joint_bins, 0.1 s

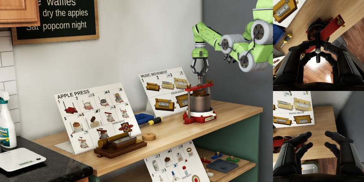R joints 13 -19 83 73 47 -121 125, 580 -287 333, 64 -4 -77, -7 -100 0, 35, tips 18 -26 146, 18 25 147, -18 26 147, -18 -25 147. L joints -21 35 68 6 53 -139 119, 604 -2 279, 2 0 -100, -71 -71 -2, 7, tips 19 9 146, 18 -14 146, -18 -12 146, -18 11 145. Torso joints 822. Base. Camera -688 1732 592, 71 -67 -19, -69 -72 -4

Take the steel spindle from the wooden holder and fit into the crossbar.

128 128 128 128 128 128 128 72 128 128 128 128 128 128 128 128 128 128 128 128 128 126 129 129 127 129 127 0 128 128 128 128 128 128 128 128 128 128 128 128 128 128 128 128
